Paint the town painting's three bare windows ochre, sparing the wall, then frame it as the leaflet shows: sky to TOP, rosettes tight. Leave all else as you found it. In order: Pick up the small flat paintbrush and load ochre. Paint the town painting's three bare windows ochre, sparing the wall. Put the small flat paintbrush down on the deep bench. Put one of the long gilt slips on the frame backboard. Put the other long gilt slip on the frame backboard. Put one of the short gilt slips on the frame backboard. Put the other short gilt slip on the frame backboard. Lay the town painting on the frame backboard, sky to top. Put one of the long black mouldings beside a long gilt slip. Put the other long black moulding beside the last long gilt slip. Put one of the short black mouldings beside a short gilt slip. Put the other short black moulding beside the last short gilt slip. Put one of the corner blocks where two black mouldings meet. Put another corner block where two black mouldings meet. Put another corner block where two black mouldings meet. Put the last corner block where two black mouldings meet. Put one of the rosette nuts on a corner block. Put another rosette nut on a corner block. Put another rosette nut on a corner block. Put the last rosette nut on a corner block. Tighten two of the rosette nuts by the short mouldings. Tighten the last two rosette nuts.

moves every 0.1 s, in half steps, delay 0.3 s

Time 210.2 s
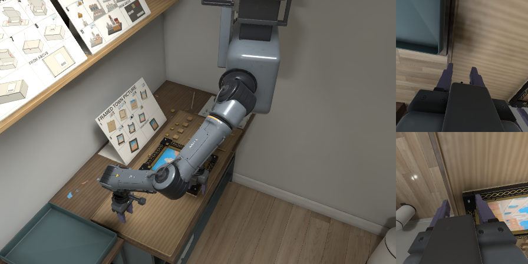C543 R502832495500600499410500543063e539760574 L426826453500600500544500590042e479721416

hold
hold
hold
hold
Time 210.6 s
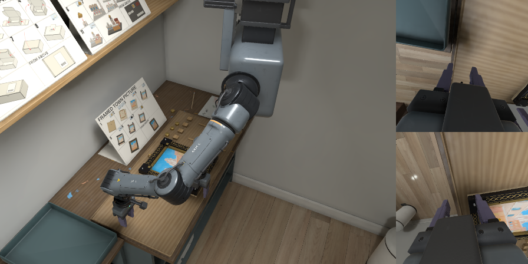C543 R502832495500600500410500543063e539760574 L426826453500600501544500590042e479721416

hold
hold
R495500530500504500484
R487500561500508500500
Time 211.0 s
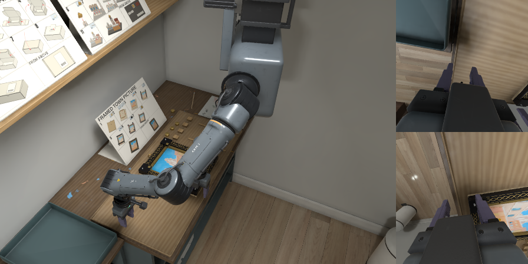C543 R502832494500600500410500543063e539760574 L426826453500600500544500590042e479721416

R484502587500512500500
R482500599500514500500
R479500605500514500500
R477500605500514500500
